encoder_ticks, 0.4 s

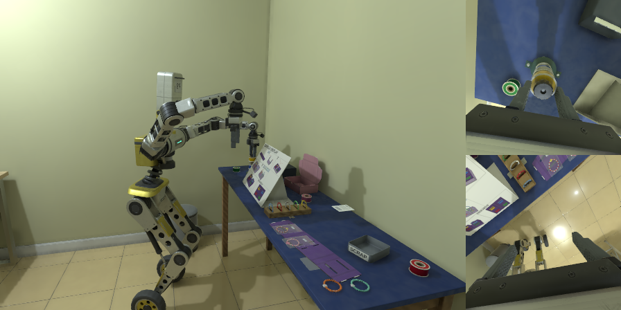R joints 141 34 -124 70 -52 103 -152, 475 -259 362, 0 0 -100, 0 -100 0, 110. L joints 111 58 -115 67 -78 88 36, 503 454 146, 0 0 -100, 49 -87 0, 48. Torso joints 332. Base. Camera 644 -1459 589, -14 96 -23, 99 15 1
3647,2436,637,2847,1456,3216,317,110,3309,2709,745,2811,1164,3051,2456,48,332,0,0,2048

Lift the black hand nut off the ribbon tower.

3647,2436,637,2847,1456,3216,317,110,3309,2710,745,2811,1164,3052,2455,21,332,0,0,2048
